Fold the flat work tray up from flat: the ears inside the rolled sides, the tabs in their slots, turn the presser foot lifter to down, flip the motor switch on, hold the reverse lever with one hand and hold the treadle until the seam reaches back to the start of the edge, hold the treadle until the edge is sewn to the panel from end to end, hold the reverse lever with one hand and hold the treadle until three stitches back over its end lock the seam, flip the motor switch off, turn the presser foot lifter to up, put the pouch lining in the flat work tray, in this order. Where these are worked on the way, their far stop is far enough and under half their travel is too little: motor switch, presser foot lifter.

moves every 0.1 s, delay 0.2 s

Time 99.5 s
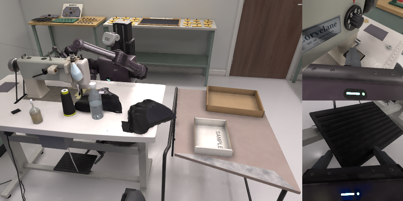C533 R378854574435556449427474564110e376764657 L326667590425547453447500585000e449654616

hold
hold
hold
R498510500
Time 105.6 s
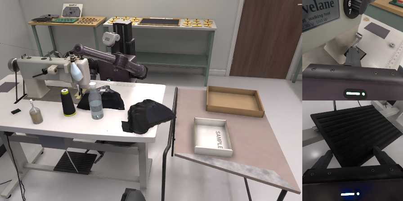C533 R378851574434556451428470563110e374763656 L325674590424544453447499585000e450657612

R500495501503499503500 L507474507
R506491505502500503500e503499501 L513476515
R518481512 L525480528
R528473518499500500500 L532483532
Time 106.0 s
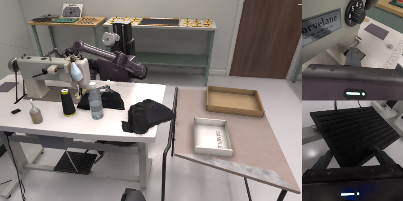C533 R377851574432556452428464560110e374763655 L326668590425546453447499585000e450654615

R522477514 L523490524
R506494506500500499500
hold
R500501501
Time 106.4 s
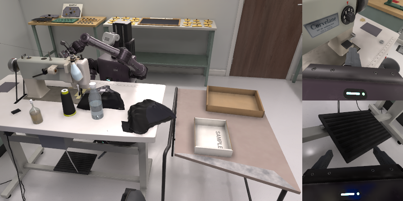C533 R385842580431555453429462560110e370762655 L337661601425546453447500585000e457649615

L501499502
hold
hold
R501501501
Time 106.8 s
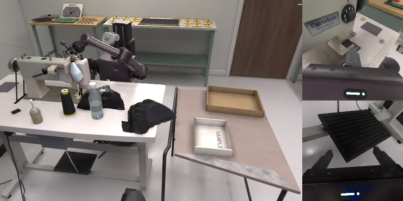C533 R385843580431556453429462560110e370762655 L337662601425547453447500585000e457649615

hold
R500500500
hold
hold
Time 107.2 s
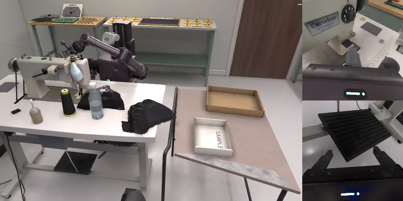C533 R385843580431556453429462560110e370762655 L337662601425547453447500585000e457649615

R500498500
R500496500e502497500 L500501501e502497499
R500492501e503492501 Le502494497
R501488501e502488501 Le502492494
R501485500e502486500 Le501491493
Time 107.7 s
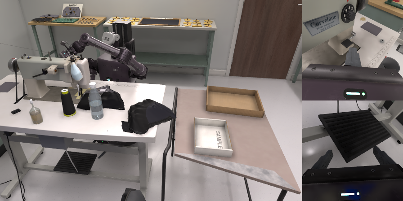C533 R385842580431556453429462560110e370762655 L336662601425547453447500585000e457648615

R500483500e502484500 Le501490492
R500482501e502482501 Le501489492
R500481501e502481501 Le501489492
R500481500e501482500 Le501489492
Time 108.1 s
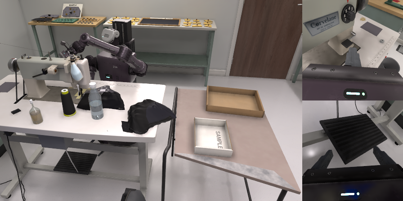C533 R385835580431556453429463560110e370755655 L337662601425547453447500585000e457644613

R500482500e501483500 Le500490493
R500484500e501485500 Le500491494
R500488501e502488500 L501499500e500493496
R500491501e501492500 Le500495497
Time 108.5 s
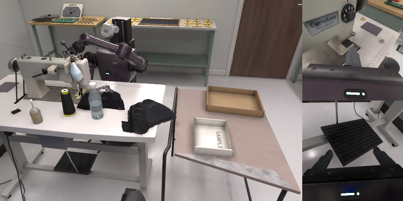C533 R385827580431556453429463560110e370747655 L336662601425547453447500585000e458639610

R500495500
hold
hold
hold
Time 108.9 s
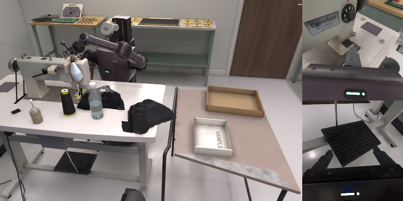C533 R385824580431556453429462560110e370743655 L337662601425547453447500585000e458636609

R487491513499497497500 L520496507500500500536
R475483527499494494500 L539494512
R467479533499492493500 L549494512
R467479534499492493460e436479515 L551497508
R465479535499492493460e442475519 L552499501
